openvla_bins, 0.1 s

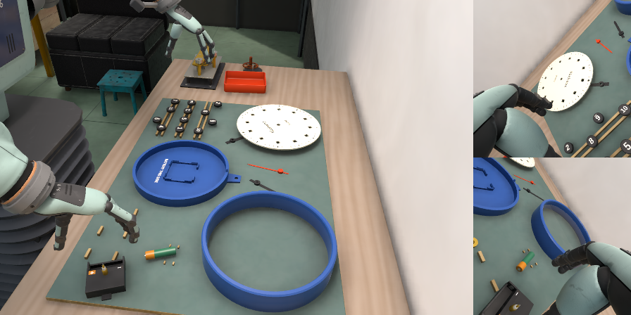R -201 115 527, -3 80 60, 97 -13 21, 81, tips 13 -10 103, 18 89 104, 3 90 105. L -115 -243 884, -9 79 60, -99 -15 4, 81, tips 13 10 103, 18 -89 104, 3 -90 105. Base. Camera 520, 3 -80 -60

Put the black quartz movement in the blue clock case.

128 134 133 128 128 128 244 128 128 128 128 128 128 128 128 128 128 128 128 128 128 128 255 128 128 128 128 128 128 128 128 128 128 128 128
